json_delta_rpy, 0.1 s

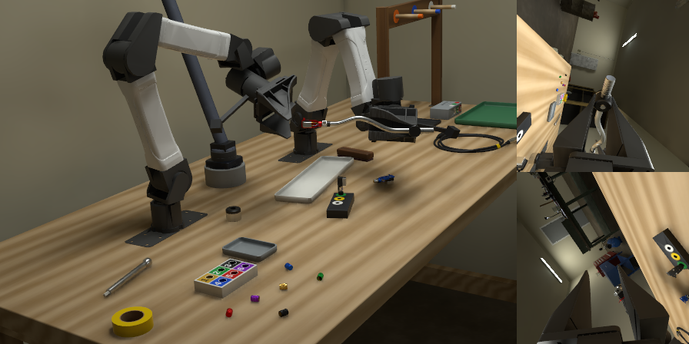R 270 -151 198, 92 -17 -36, -29 34 -90, 45. L 475 19 162, 36 -93 9, 3 11 99, 23. Camera 1006 -1376 544, -53 80 -29, 84 53 -7

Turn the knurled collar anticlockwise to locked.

{"right": {"position": {"x": 7.3, "y": -20.7, "z": -6.9}, "rotation": {"roll": 3.4, "pitch": 3.4, "yaw": -0.4}}, "left": {"position": {"x": -0.5, "y": -0.1, "z": -0.4}, "rotation": {"roll": 0.1, "pitch": 0.2, "yaw": 0.0}, "grip": 0.17}}
